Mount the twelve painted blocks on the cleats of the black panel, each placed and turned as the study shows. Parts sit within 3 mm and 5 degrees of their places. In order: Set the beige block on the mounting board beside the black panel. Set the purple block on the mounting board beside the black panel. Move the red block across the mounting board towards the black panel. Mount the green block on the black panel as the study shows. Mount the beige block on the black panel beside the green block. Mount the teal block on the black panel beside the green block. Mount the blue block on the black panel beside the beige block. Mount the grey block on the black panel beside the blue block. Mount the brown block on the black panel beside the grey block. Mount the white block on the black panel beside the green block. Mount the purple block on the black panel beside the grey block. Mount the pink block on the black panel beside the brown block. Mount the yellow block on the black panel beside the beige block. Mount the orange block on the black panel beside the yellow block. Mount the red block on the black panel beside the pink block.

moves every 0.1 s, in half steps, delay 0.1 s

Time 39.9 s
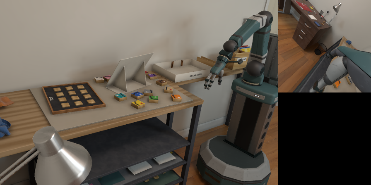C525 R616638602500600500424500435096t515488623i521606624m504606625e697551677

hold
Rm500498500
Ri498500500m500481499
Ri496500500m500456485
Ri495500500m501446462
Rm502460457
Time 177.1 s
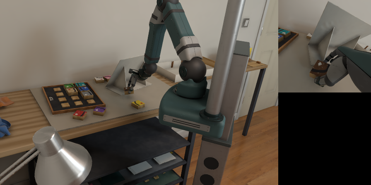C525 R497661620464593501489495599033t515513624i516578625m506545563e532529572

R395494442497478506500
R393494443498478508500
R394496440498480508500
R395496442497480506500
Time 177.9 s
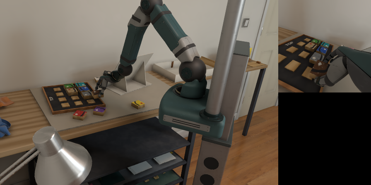C525 R454659596458590486460496592033t515513624i516578625m506545563e513532559

R479498487499496503500
hold
hold
hold
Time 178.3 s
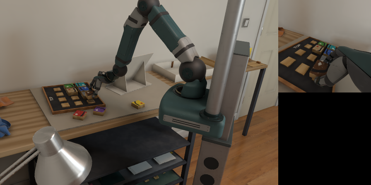C525 R445659591457589483456495589033t515513624i516578625m506545563e511533557

R500518500498502501500
R500534500499502503500
R498532501499502503500
R501522502
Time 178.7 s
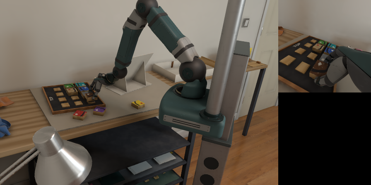C525 R445662591456588483456495590033t515513624i516578625m506545563e509536559

R503514501
R502512499
R500510500
R500508500
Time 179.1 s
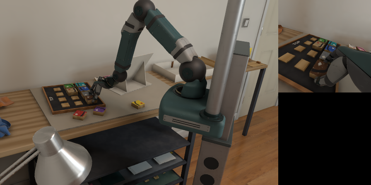C525 R445666591456588483457496590033t515513624i516578625m506545563e507539560

R501504502
R500502500t501509499i501492499
R502502499t500503500i500497500
R501502497t500499500i500501500
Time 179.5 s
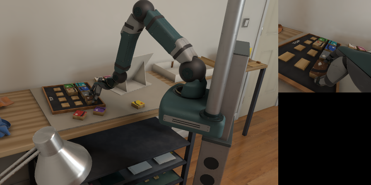C525 R445667591456588483457495590033t515513624i516578625m506545563e506540560

Rt500496500i500503500
hold
hold
hold
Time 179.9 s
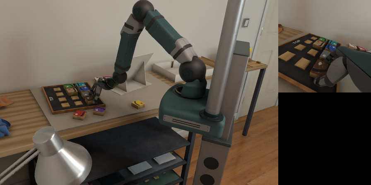C525 R445668590456588483457496590038t515510624i516582625m506545563e506540560

R500482500
R501464502t500496500i500505500m500500502
R502450515501500497500m500499506
R501448536502502495500m500498507
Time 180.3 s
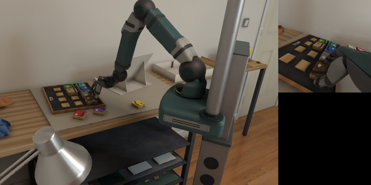C525 R445664591455588483457495590040t515509624i516583625m506545564e508537559

R499464569502504492500t500499500m500499507
R500484598502506487500m500500505
R499494617503506485500
R501498625502504483500m500501502
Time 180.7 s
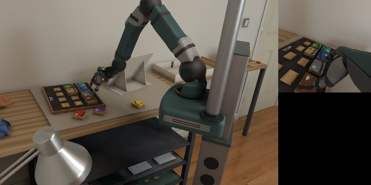C525 R446657601460590485459496591044t515506624i516587625m506543572e514533561

R502496627502504483500
R502496627503502485500
R502498627501502486500
R504498628501502486500
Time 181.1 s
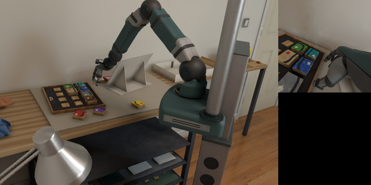C525 R445656628471595487461500592044t515506624i516587625m506544574e515540571

R504498628501500486500
R503498626501498486500
R502498615499498487500
R501498600499498489500
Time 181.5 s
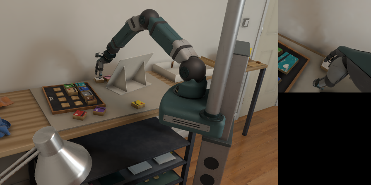C525 R446656658483598487462505592044t515506624i516587625m506544574e515554583

R501506568501498493500
R501516538
R499522514
R500524504
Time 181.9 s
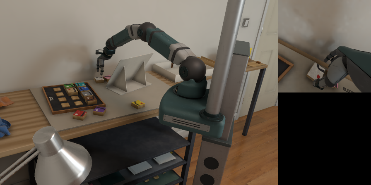C525 R446657673490598486461509591044t515506624i516587625m506544574e514570590

R500516500
R500506500
R500500500500500500500
hold
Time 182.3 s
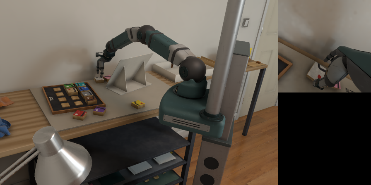C525 R446661674489599487461508592044t515506624i516587625m506544574e514572590

hold
R499516498
R498530496
R497536499
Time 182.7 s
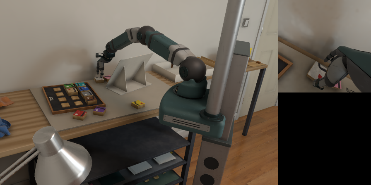C525 R446663674489599486461508592044t515506624i516587625m506544574e514573590

R498532501t500505500i500494500
R500524500
R500516500i500494500
Rt500504500i500495500
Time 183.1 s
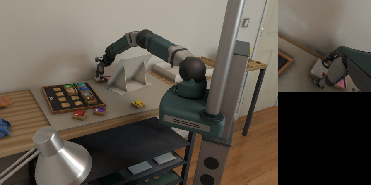C525 R446669674489598486461508592038t515510624i516581625m506544574e513578591

Rt500504500i500495500
Rt500499500i499499500
Rt500503500i500497500
Rt500507500i500493500m500500497
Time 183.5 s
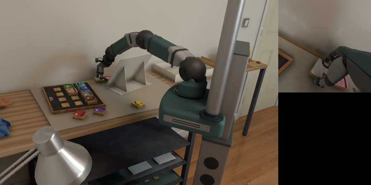C525 R446670674489598486461508592036t515510624i515579625m506544574e513579591

Rt501511499i501490499
R499498498m500500497
R501486497t501512499i501489499m500500497
R498472492m500500497
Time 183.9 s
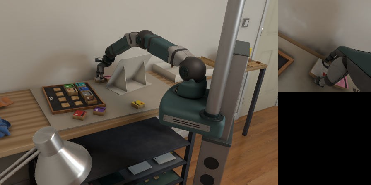C525 R445669674489598486461508592034t515512624i515578625m506544571e513579591

R491462471500496500500i501488498m500500497
R484464442500492500500t500511499m500500497
R483476416500490500500
R488490399500490500500m500500497
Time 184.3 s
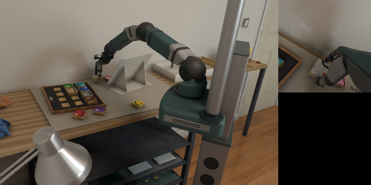C525 R443662665490599486457508590033t515512624i515577625m506544567e513568588

R498498394500490500500
R511502396499490498500i501489499m500500497
R529504399499492498500
R543508403497494499500
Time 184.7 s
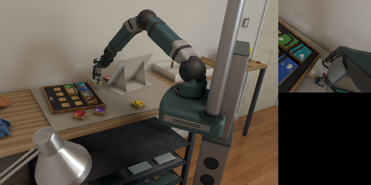C525 R445662643490599486450508587034t515512624i515577625m506544564e512552579

R557512409
R566516418
R564524435
R553532455499502498500
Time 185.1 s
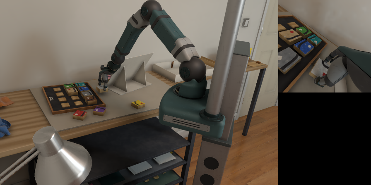C525 R456664626491598486449508586033t515512624i515577626m506544563e516541572

R530528476
R511518491498502501500
R504510498496508505500
R504504500494518510500
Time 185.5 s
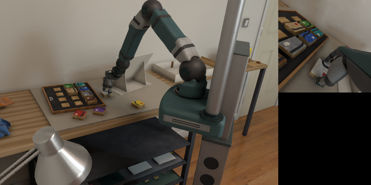C525 R463669620490598485450508586033t515512624i515577626m506544563e516540572

R507502501489534522500
R507504501485548531500
R509506500487554539500
R511506499489552547500
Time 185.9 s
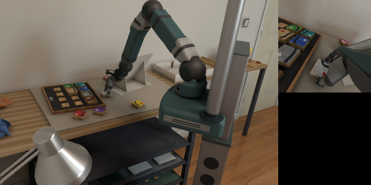C525 R464670620467593483475509597033t514512624i515577626m506544563e517540573

R510508497495550553500
R509508495497544557500
R509508495498532547500
R505506497501520531500t501509500i501491499m500501500
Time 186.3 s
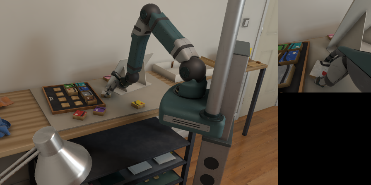C525 R464670619431573497506510599033t514512624i515577626m506544563e515545576

R502504499502508517500t500503500i500497500
R500502500501502506500t500499500i500501500m500499500
Rt500497500i500503500m500499500
Rt500495500i500505500
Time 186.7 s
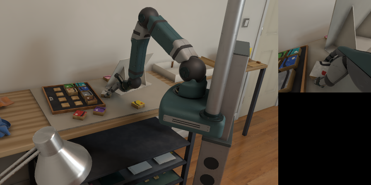C525 R465671619424565502511510599036t514511625i516579626m506544563e514549578

Rt501493500i500509500m500500505
Rt501497500i500507500m500499507
Rm500499507
Rt500501500m500500506
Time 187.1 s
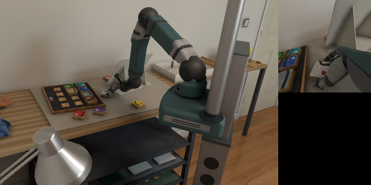C525 R464671619424565502511510599045t515505625i516587626m506543569e514549578

Rm500501504
Rm500501503
hold
hold
R500484500
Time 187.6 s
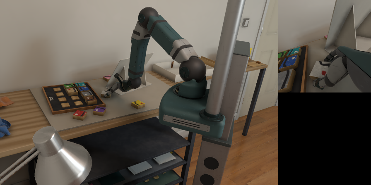C525 R464671619424565502511510599045t515506625i516588626m506544574e513549578

R500468500
R499452498504496495500
R497446499509488488500
R497460499520476475500
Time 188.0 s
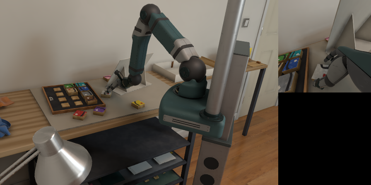C525 R464666619424565502510509599045t515506625i516588626m506544574e516544576

R496482500530466463500
R493494499535458456500
R490494499538454454500
R491496496538452454500
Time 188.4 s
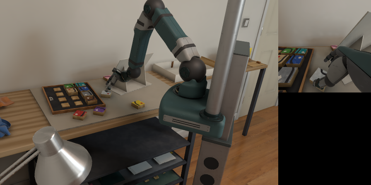C525 R464660619443582501486489598045t515506625i516588626m506544574e519537572

R493496495538450454500
R493498495538450454500
R493498495540448453500
R493500495540448453500
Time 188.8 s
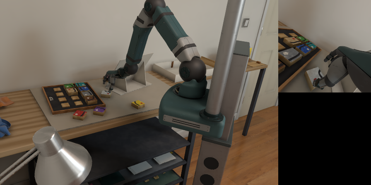C525 R464659619472595512445474580045t515506625i516588626m506544574e519535569

R494500494539448455500
R494500494539448455500
R493502492540448457500
R496502493536452462500
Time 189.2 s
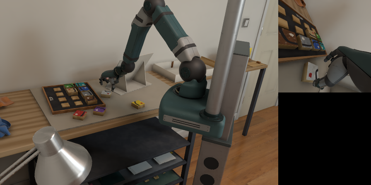C525 R464659619494595532416478549045t515506625i516588626m506544574e518534567

R497504495530460467500
R498510496521474479500
R499520498510486490500
R499526498
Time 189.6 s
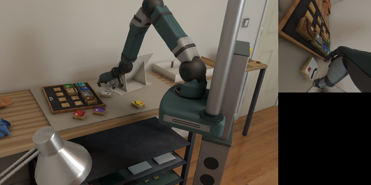C525 R463660619503583555401495513045t515506625i516588626m506544574e516535566

R500526500
R502516499
hold
hold
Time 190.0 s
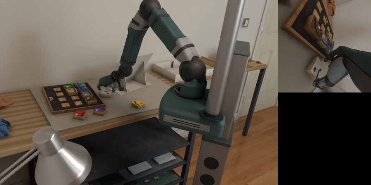C525 R463665619504582557401497511045t515506625i516588626m506544574e514538568

hold
R498500496509494500500
R497502495515488498500
R498512496511490499500
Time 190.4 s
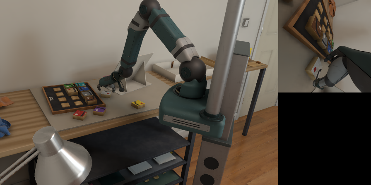C525 R463665618502580560400497508045t515506625i516588626m506544574e513538568

R499520498504496500500t500504500i499497500
R500522500
R500518500500500500500i500497500
R500510500t500503500i500497500
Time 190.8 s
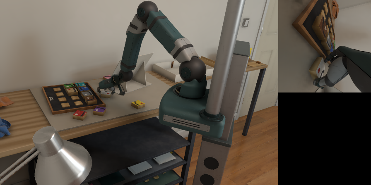C525 R463669618501578563400497505040t515509625i515585626m506544574e511542569

R500504500t500503500i500497500
Rt500503500i500496500
Rt500503500i500496500
Rt500503500i500495500
Rt500499500i500499500
Rt501503499i501496499m500500499
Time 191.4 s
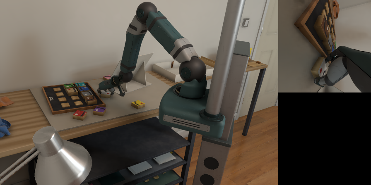C525 R463670618501578563400497505034t515512625i515580626m506544574e511543569

R500498500498502501500t501508499i501493499m500500497
R499498503489508501500t501511499i501491499
R500498504476518502500m500500497
R499496507461532508500t500512499i501489499m500500497
R498496508452546513500t500511499m500500497
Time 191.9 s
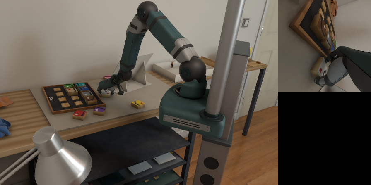C525 R463670618504583556401497512033t515513624i515579625m506544571e512542569

R499496510450554516500m500500497
R500496509453556522500m500500497
R502498508459558525500
R504500507463560528500t502511499m500500497
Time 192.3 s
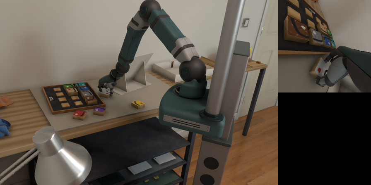C525 R463669619507598520413496549033t514514624i516579625m507544567e514539570

R505500504467560532500
R506502503472560536500
R508502502477558540500m500501498
R510504501479556544500
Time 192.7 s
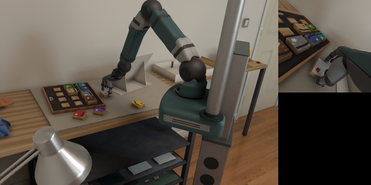C525 R463669619487599496444496583033t515514624i516579625m507544564e516540572

R509504500482554551500
R509506500486550553500
R509506500490536544500
R506502499497522531500
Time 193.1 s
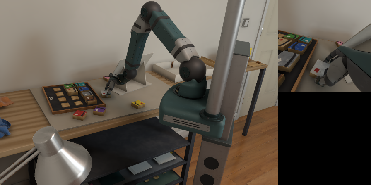C525 R463670619450587495482496598033t515514624i516579625m507545563e515543575

R502488499499510519500
R491470500
R465454503501494497500
R438448504502488495500
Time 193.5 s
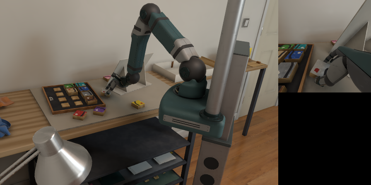C525 R463667619437578499493496600033t515514624i516579625m507545563e515544575

R412462505502484495500
R392482507501482493500
R383496508502480492500
R382498506502480492500
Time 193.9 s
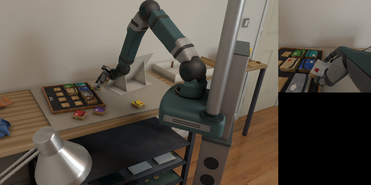C525 R445659620441581493482496598033t515514624i516579625m507545563e513541570

R382498506502482492500
R382498506503484494500
R383500508503484494500
R383500508503484494500
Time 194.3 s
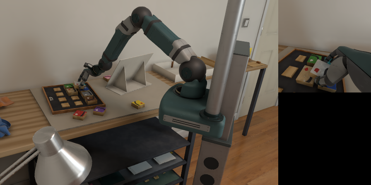C525 R420659621448584487469496595033t515514624i516579625m507545563e504550568

R388498507503486494500
R397498504502488495500
R424498503503490496500
R452500504
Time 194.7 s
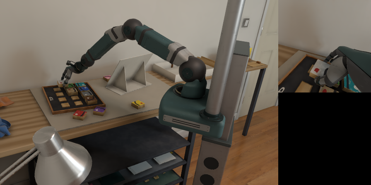C525 R396659622454587482458496591033t515514624i516579625m507545563e495564567

R479500503
R494500501500500500500
hold
hold
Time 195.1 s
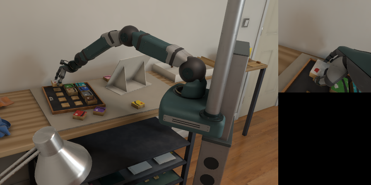C525 R390659623455588482456496590033t515514624i516579625m507545563e493571567

R504520503501500502500
R505536504500502504500
R504534503499502503500
R501522502
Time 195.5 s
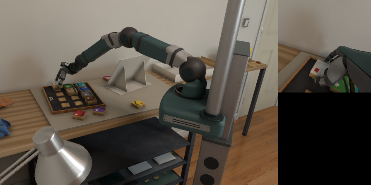C525 R390663623454587482456495590033t515514624i516579625m507545563e492573568

R502514499
R500510500
R500508500
R500508500
